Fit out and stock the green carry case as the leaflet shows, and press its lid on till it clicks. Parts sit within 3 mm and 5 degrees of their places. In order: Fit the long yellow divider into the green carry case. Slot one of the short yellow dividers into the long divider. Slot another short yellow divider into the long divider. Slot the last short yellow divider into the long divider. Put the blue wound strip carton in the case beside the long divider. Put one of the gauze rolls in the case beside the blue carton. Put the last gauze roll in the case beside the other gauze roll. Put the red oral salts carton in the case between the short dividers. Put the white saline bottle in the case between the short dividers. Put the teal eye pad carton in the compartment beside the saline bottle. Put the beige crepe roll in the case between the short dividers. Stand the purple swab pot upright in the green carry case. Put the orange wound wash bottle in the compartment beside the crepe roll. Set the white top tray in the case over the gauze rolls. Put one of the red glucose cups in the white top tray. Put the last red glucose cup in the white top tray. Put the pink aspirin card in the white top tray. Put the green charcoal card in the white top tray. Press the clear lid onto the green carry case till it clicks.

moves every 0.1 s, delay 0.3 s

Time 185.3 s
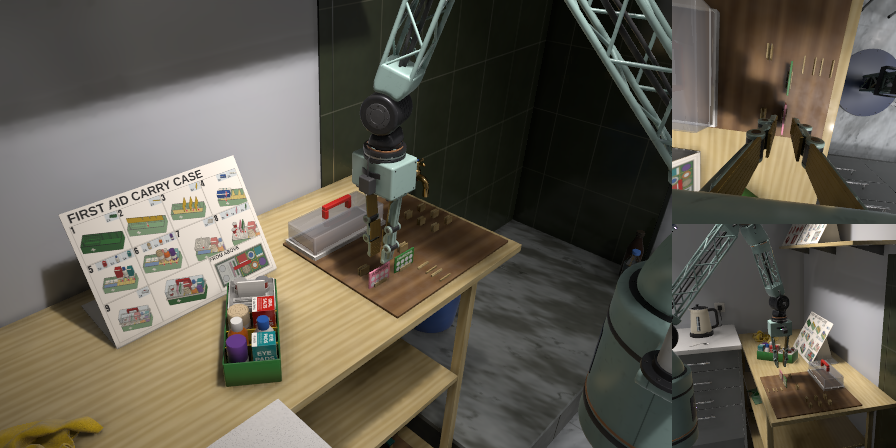C532 R524687523500600500569500428028e567495500

R501515500
R500510500500500500472
hold
R500502500
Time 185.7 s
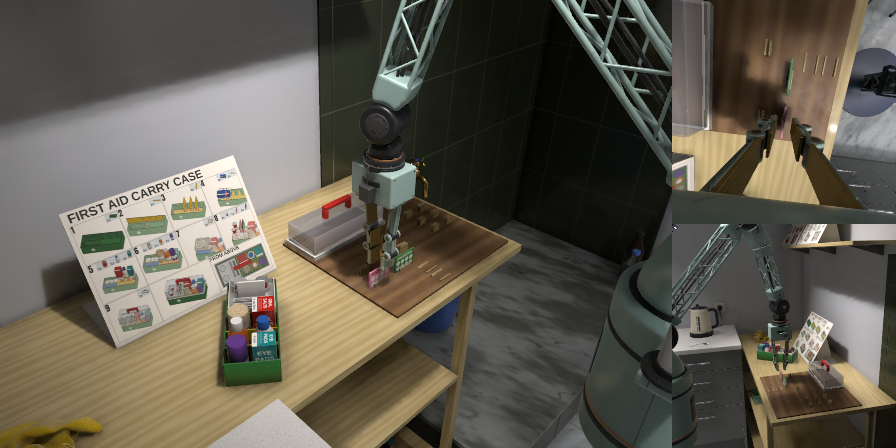C532 R524693523500600500569500428028e562499502

hold
hold
hold
R500499500
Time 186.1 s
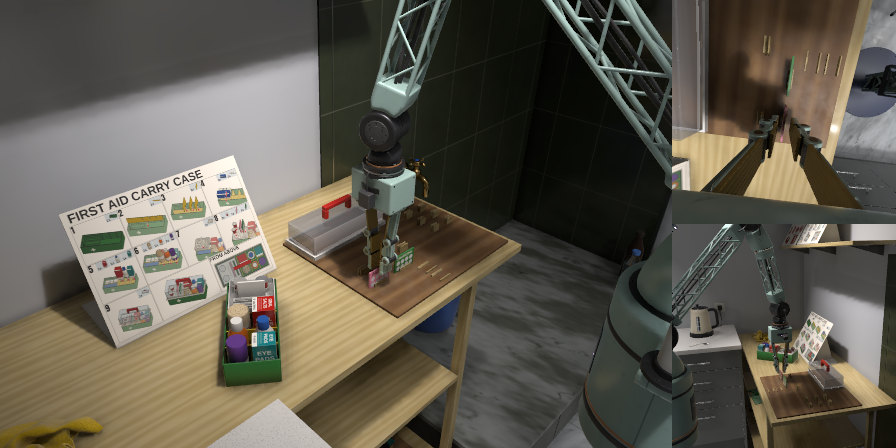C532 R524696523501600500569499428017e560501503

R500492500
R498482499
R490472495500502500500
R478468490500505500500
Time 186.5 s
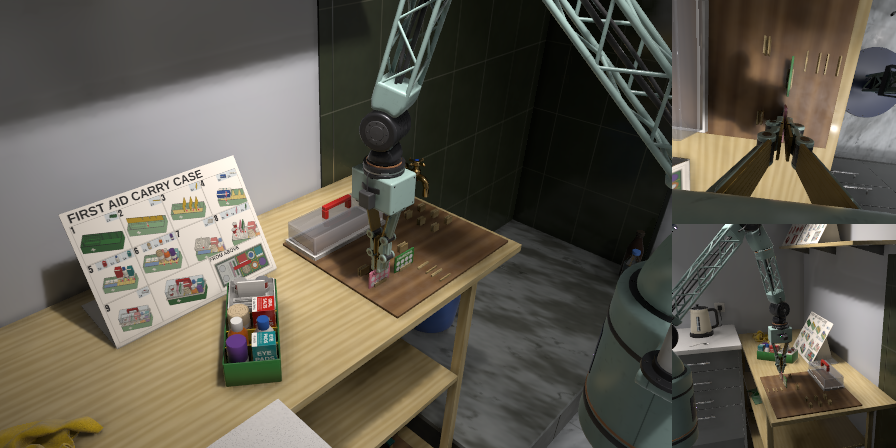C532 R524696523500600500569500428003e560501503

R463472483500510499500
R450477478500513500500
R443482475500514500500
R443485474499514501500
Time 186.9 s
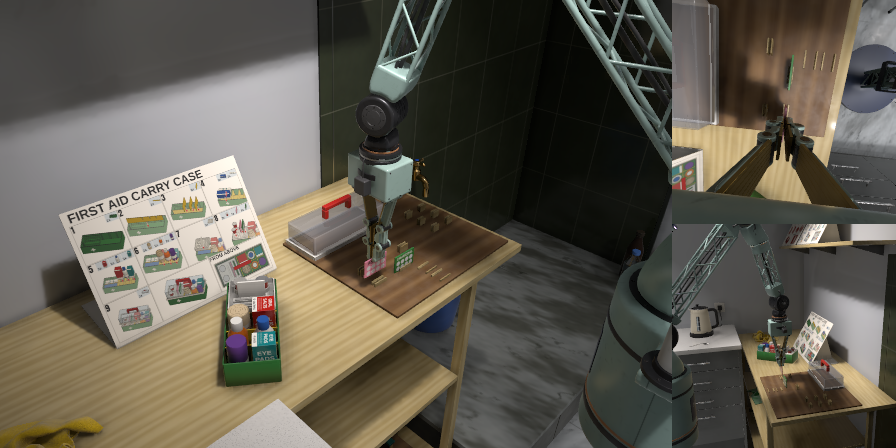C532 R521687522500600500567500426003e566495498

R442487474499514502500
R441486474499514502500
R441485474499514502500
R442486474499514502500
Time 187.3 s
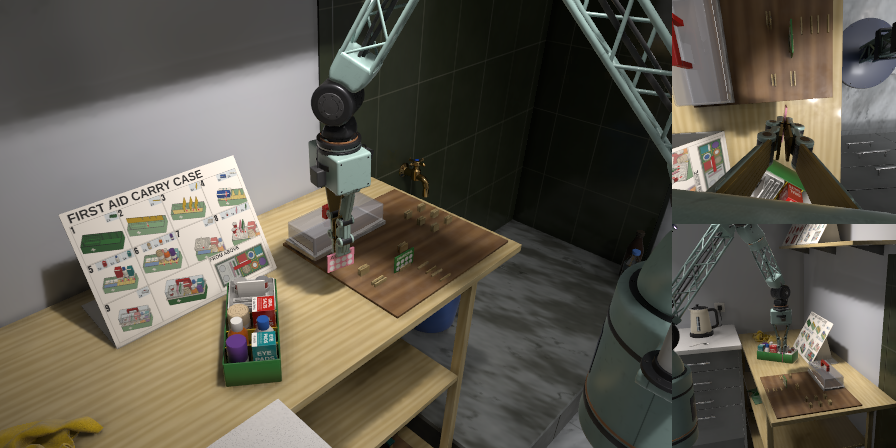C532 R498677511502600501550500413003e560495487

R445488474499513502500
R449489476499513502500
R456494481500511502500
R466498485500508502500
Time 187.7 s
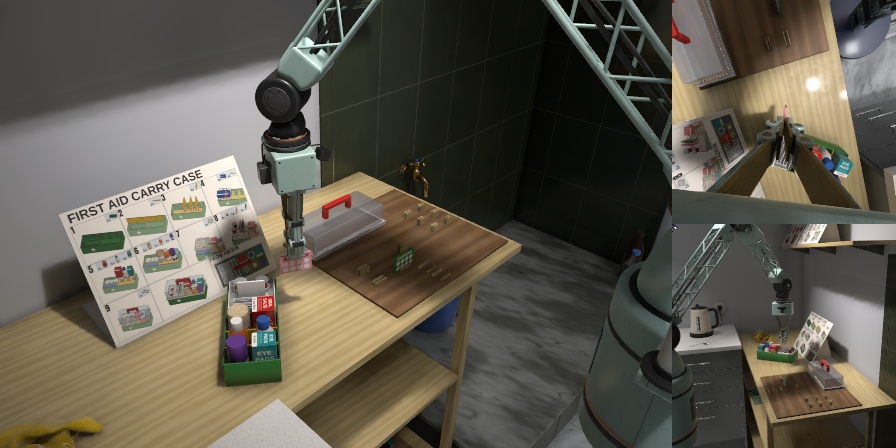C532 R473670499502600501530500405003e551501479

R480504491499505502500
R490507496
R497508499
R499506499
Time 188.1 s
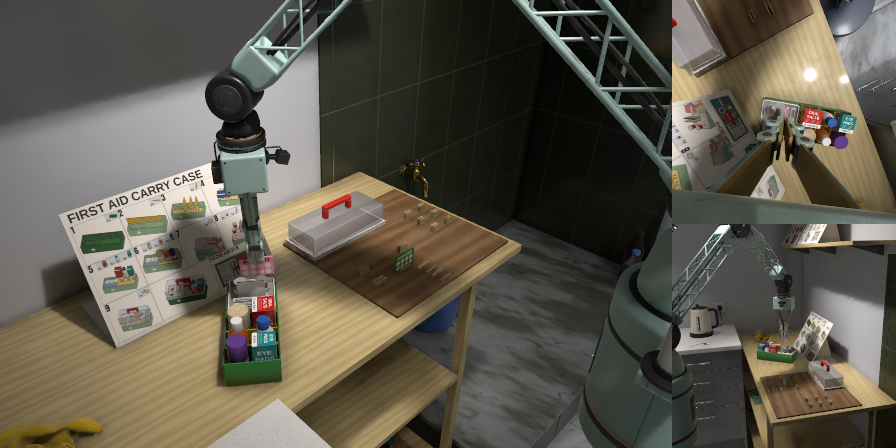C532 R455667491502600501515501401003e543507473

hold
R500501500
hold
hold
